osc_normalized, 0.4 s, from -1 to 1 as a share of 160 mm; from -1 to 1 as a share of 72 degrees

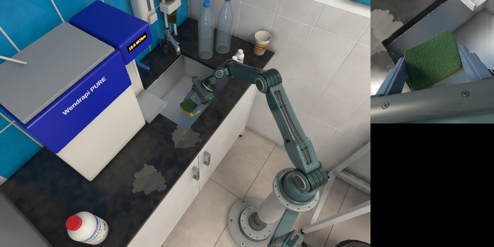R 589 -84 930, 33 64 -70, 89 -46 0, 77. Camera 148 461 1905, 35 -39 -85, -80 -60 -6

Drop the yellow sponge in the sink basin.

[0.288, -0.075, -0.243, -0.092, 0.065, -0.156, -0.38]
